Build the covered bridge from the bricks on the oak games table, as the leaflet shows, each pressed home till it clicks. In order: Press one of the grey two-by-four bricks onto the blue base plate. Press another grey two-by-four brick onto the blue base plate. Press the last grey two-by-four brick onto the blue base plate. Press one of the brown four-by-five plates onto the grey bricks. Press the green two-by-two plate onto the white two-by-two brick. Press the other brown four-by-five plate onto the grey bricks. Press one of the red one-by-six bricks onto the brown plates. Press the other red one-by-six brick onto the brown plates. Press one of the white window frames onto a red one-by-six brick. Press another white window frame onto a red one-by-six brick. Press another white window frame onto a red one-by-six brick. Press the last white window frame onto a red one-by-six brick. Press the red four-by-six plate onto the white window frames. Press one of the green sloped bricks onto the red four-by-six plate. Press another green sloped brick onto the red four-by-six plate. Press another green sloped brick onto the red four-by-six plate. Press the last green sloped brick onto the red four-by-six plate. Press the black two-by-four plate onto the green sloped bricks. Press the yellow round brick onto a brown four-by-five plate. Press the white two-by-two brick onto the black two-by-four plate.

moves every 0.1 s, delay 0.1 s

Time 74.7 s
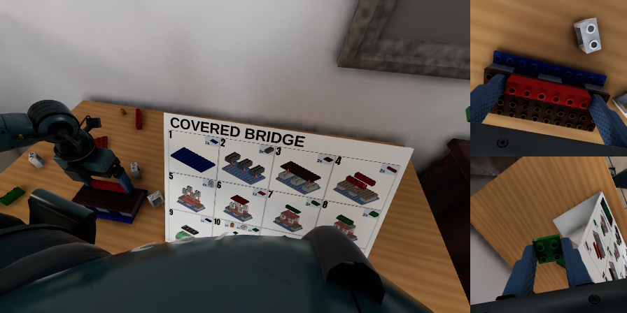C550 R587552306500600500449500414031e623516244 L419621322500600501599500483102e373546266 E522550

L500480509500498500460
L498480526501494500460
L496485544502491500460
L495493557502490501460
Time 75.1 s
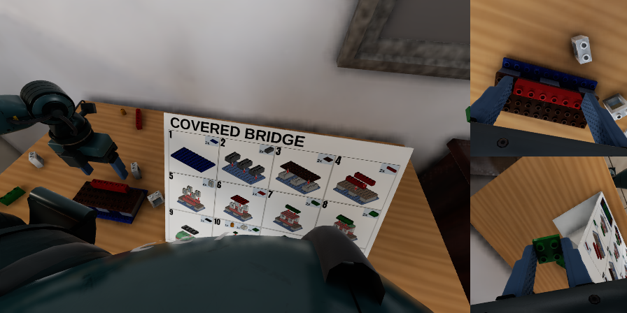C550 R587552307500600500449500414031e623516244 L419613329500600502599500488080e373546268 E522550

L495499563503490501460
L495502564503489501461
L495503565504489500500
L495503565504489500500
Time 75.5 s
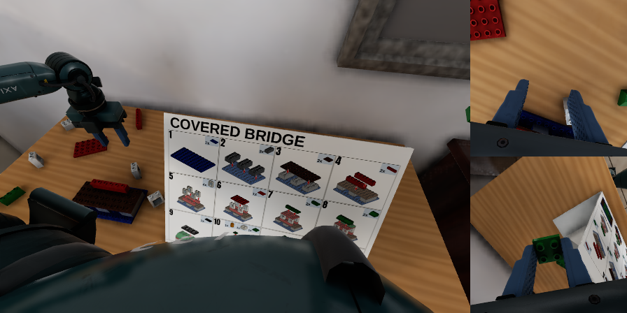C550 R587552306500600500449500414031e623516244 L417613354499600505600501504044e378542287 E522550

Re500500500 L494503566504489500500e530489546
L494503566503489501500
L494503564504489501500
L495509559503489500500
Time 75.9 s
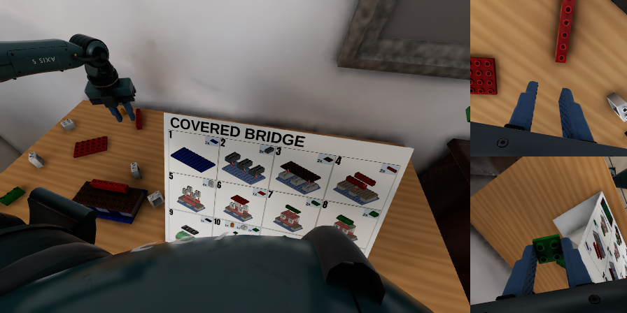C550 R587552306500600500449500414031e623516244 L414614382498600509598501519028e390538306 E522550

L495513545503492500500
L497516525502496500500
L498514509502498501500
hold
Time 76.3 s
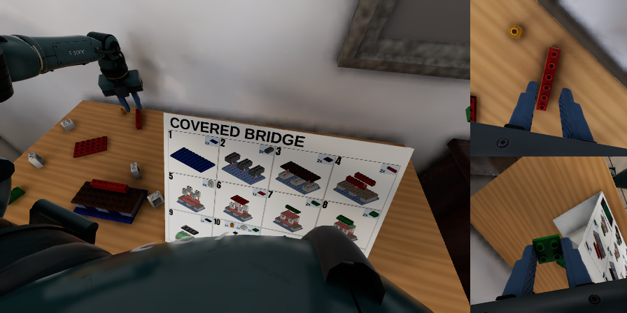C550 R587552306500600500449500414031e623516244 L413619397497599511596499529028e405541319 E522550

hold
L499501499500500500500
hold
L499506500
